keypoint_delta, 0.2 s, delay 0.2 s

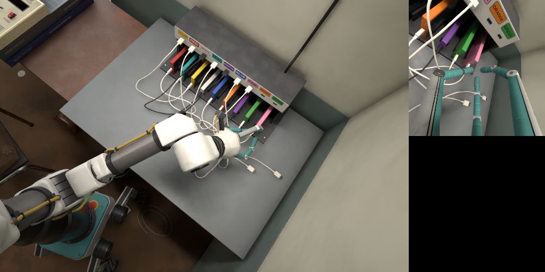R 221 746 252, 68 62 39, 69 -38 -61, 20, tips 0 -16 200, 14 8 199, -14 9 200. Base. Camera 841, 8 95 31, 100 -8 0

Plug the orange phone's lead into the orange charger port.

R518504500520505465510504445t500500500i500500500m500500500 B500500500
